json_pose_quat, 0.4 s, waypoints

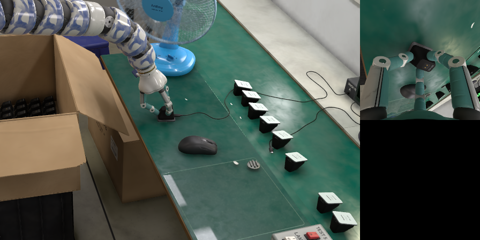R 762 -759 36, 20 -32 -93, 48 -79 37, 32, tips 0 -23 146, 21 12 147, -21 12 147. Camera -745 -1380 1088, 78 29 -56, 39 -92 7
{"arm": {"position": [0.762, -0.759, 0.036], "rotation": [0.184, 0.945, 0.267, 0.052], "gripper": 0.032, "thumb": [0.000, -0.023, 0.146], "index": [0.021, 0.012, 0.147], "middle": [-0.021, 0.012, 0.147]}}

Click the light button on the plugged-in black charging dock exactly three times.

{"arm": {"position": [0.762, -0.759, 0.035], "gripper": 0.015, "thumb": [0.000, -0.017, 0.143], "index": [0.011, 0.008, 0.142], "middle": [-0.011, 0.008, 0.142]}}
